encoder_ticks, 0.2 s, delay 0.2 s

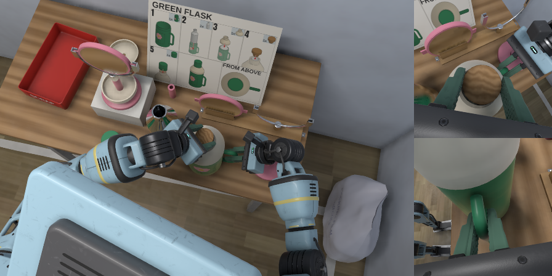R joints 50 22 -36 67 -98 79 -77, 515 -116 853, -6 72 -69, 100 8 -1, 14. L joints 59 12 -54 103 -147 82 23, 509 -36 1002, 49 -41 -77, -64 -77 -1, 50. Torso joints 502. Base. Camera 205 -124 2024, 28 7 -96, 25 -97 0
2616,2297,1638,2812,936,2949,1169,14,2723,2183,1439,3218,374,2980,2315,50,502,0,0,2048

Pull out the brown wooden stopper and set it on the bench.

2615,2297,1639,2811,936,2949,1169,0,2740,2179,1447,3226,387,3002,2320,40,502,0,0,2048
